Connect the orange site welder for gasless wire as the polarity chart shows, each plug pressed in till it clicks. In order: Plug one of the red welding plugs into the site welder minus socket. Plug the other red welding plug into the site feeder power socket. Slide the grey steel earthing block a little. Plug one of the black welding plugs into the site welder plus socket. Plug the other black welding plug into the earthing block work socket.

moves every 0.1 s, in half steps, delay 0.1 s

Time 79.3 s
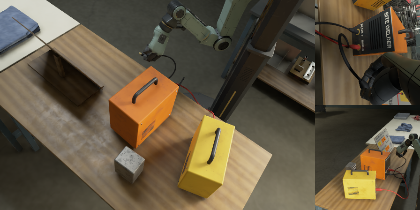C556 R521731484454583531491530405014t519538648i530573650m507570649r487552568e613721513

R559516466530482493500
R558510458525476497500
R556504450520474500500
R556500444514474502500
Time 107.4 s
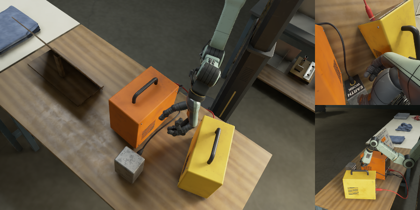C556 R537716379419555478559571462048t520523648i530590650m509590650r487548579e592708465

R558486576492490496500
R556496576495492496500
R550502572496494498500
R548506569498494497500
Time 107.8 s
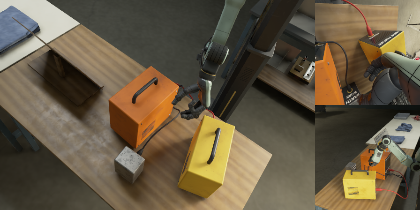C556 R552712397423555467564567462048t520523648i530590650m509590650r487548579e599717484

R543510560499494496500
R534508547
R520506530499498498500
hold
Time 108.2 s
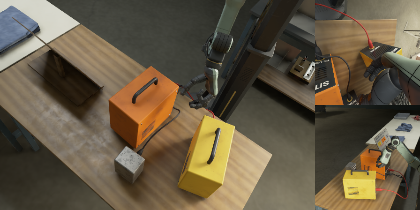C556 R561713409426556463567565464048t520523648i530590650m509590650r487548579e604720495

hold
hold
hold
hold
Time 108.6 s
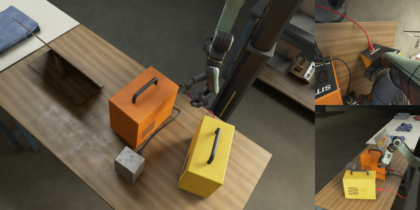C556 R561714410426556462567564464048t520523648i530590650m509590650r487548579e604720495

hold
hold
hold
hold
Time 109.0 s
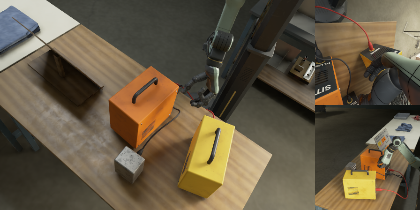C556 R561714410426556463567564464048t520523648i530590650m509590650r487548579e604720495

hold
hold
hold
hold
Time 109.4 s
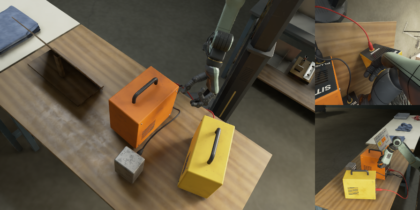C556 R561714410426556463567564464048t520523648i530590650m509590650r487548579e604720495

hold
hold
hold
hold
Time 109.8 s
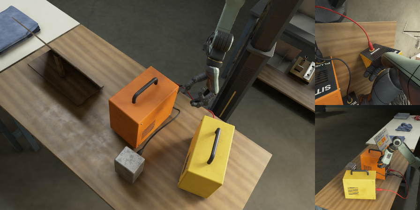C556 R561714410426556463567564464048t520523648i530590650m509590650r487548579e604720495

done
